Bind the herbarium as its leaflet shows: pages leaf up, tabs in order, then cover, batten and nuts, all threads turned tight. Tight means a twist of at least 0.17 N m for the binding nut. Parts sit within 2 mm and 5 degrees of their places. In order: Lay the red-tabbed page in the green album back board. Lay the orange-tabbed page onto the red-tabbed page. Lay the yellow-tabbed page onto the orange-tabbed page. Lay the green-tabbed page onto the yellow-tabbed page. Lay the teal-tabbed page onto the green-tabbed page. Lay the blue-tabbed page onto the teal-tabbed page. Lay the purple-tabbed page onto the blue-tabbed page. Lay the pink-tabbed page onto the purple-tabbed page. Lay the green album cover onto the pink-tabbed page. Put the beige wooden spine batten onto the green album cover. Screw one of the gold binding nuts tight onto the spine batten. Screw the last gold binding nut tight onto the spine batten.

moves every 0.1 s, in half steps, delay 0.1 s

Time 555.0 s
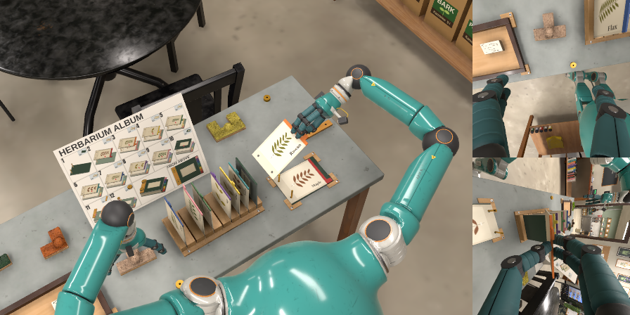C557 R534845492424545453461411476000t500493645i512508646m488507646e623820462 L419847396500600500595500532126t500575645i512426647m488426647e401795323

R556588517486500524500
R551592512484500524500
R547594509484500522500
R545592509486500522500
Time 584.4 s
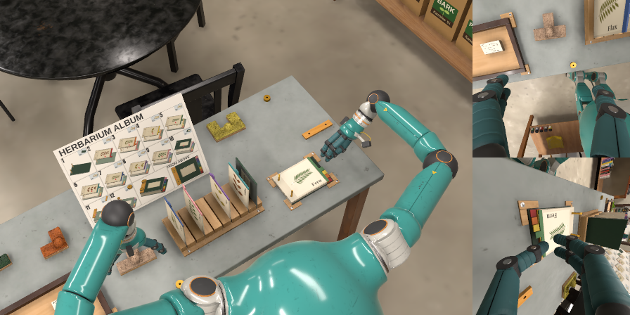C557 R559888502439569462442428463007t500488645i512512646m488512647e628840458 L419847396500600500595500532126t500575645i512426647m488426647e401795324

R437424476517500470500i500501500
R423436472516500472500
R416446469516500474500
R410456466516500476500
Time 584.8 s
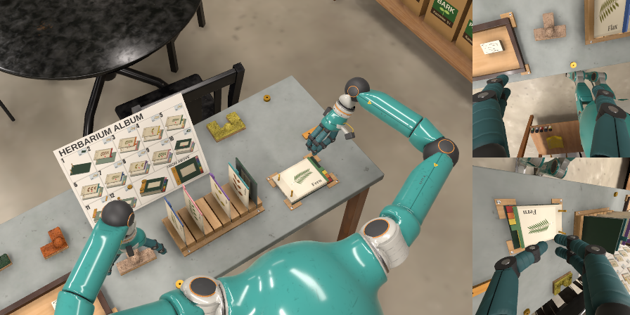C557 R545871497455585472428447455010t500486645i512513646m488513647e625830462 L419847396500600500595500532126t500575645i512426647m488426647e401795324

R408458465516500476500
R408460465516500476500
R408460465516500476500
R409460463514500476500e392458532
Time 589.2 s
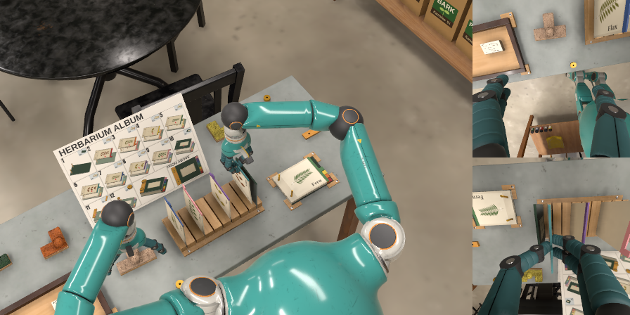C557 R486854473499600499415498447000t500492644i512507646m488506647e560809473 L419847396500600500595500532126t500575645i512426647m488426647e401795324

R522410514489500517500e546450493
R533422521484500526500
R541438525479500531500
R542448527479500531500
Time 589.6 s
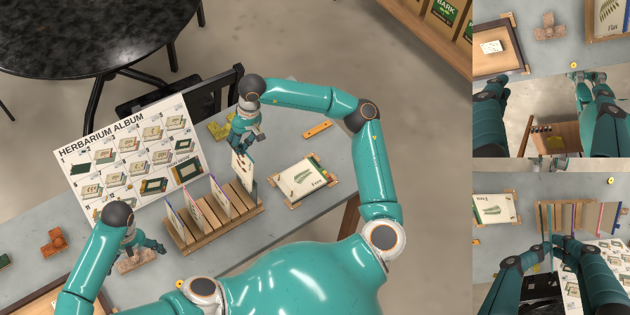C557 R491835476483598489417480448000t500492644i512507646m488506647e569801472 L419847396500600500595500532126t500575645i512426647m488426647e401795324

R548468528481500531500
R554486529481500531500
R562504530479500531500
R568516531479500531500
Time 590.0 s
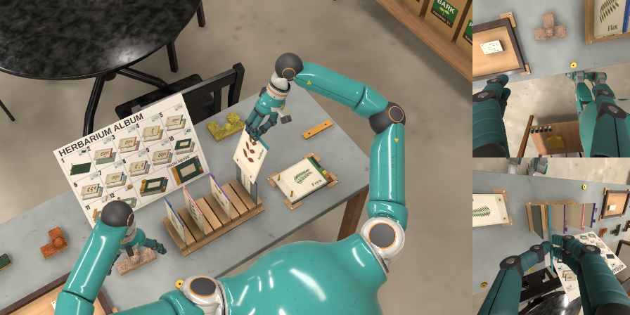C557 R502829482460588476425453453000t500492644i512507646m488506647e587806473 L419847396500600500595500532126t500575645i512426647m488426647e401795323

R568524531479500531500
R566528531479500531500
R564534530479500531500
R564538528479500531500
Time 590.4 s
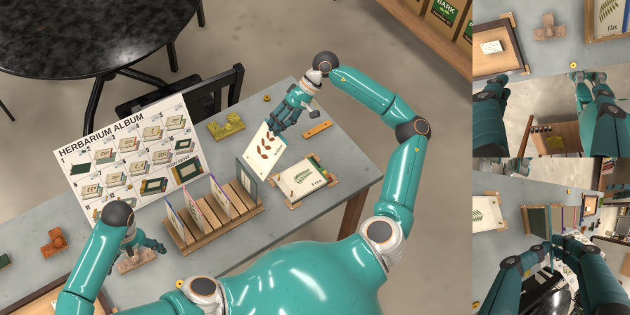C557 R517834489440571463439430462000t500492644i512507646m488506647e606818471 L419847396500600500595500532126t500575645i512426647m488426647e401795323

R565548526481500531500
R567558527481500531500
R565570522479498529500
R564580520481498529500
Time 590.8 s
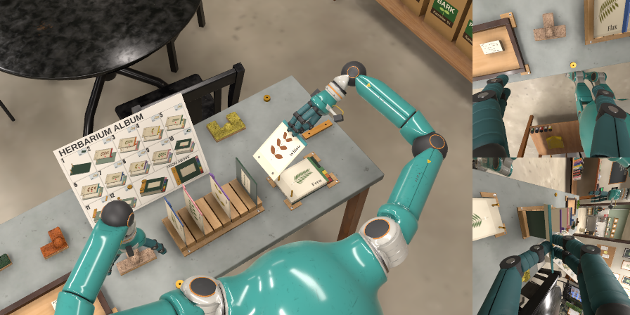C557 R531845495426549454458413474000t500492644i512507646m488506647e619830465 L419847396500600500595500532126t500575645i512426647m488426647e401795323

R560586517484500528500
R557590513484500524500m500484491
R553592510484500524500
R549592510484500524500
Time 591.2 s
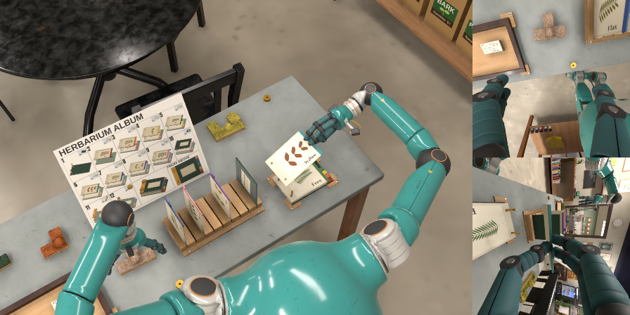C557 R544864498418527449477404485000t500492644i512507646m488506646e624844461 L419847396500600500595500532126t500575645i512426647m488426647e401795323

R539588508487500520500
R525578506489500517500
R514560502492498511500
R504542501495498505500
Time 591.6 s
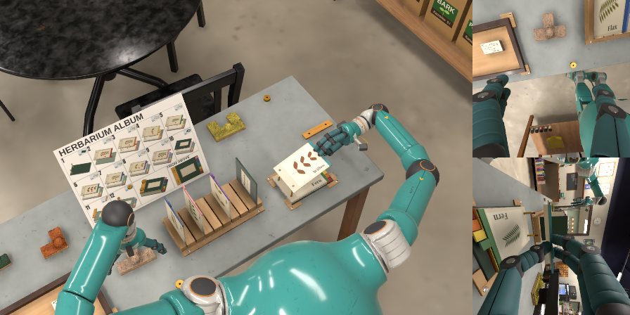C557 R552882500415510448492400495000t500492644i512507646m488506646e620857460 L419847396500600500595500532126t500575645i512426647m488426647e401795323

R500520500
R498506500500500500500
hold
R500500500
hold
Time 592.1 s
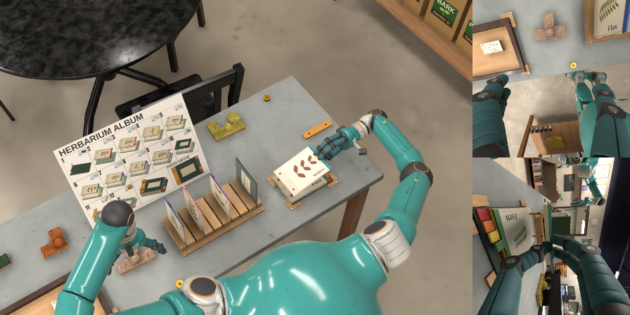C557 R552886499416508447493400496000t500492644i512507646m488506646e616861460 L419847396500600500595500532126t500575645i512426647m488426647e401795324

R500502500502502502500
R500506502504504503500
R500510502
R498510500500502500500
R498512500
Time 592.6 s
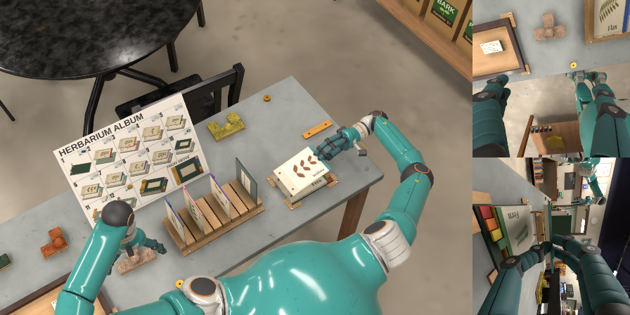C557 R552887500415508449494400494000t500492644i512507646m488506646e617862460 L419847396500600500595500532126t500575645i512426647m488426647e401795324

R500512500
R500514500502500500500
R500518500502500498500
R498522500503500494500
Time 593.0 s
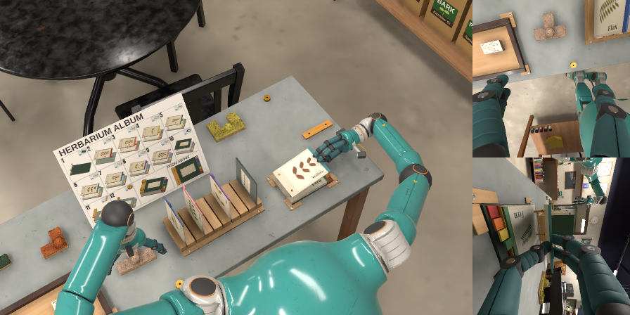C557 R552890500414508449494400494000t500492644i512507646m488506646e616863460 L419847396500600500595500532126t500575645i512426647m488426647e401795324

R498522500503500494500
R500514498503500496500
hold
R500500500
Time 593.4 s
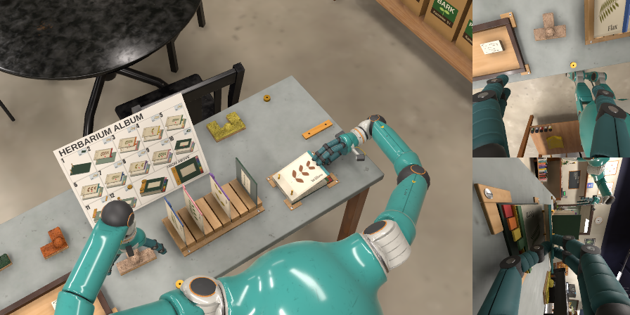C557 R552895500415512449491401492000t500492644i512507646m488506646e615864460 L419847396500600500595500532126t500575645i512426647m488426647e401795324

hold
Rt500513493i500489495m500488494
R500500500503500494500t500505498i500496498m500496498
R500500500505500491500t500499500i500501500m500501500
R500502500508500487500t500498500i500502500m500502500
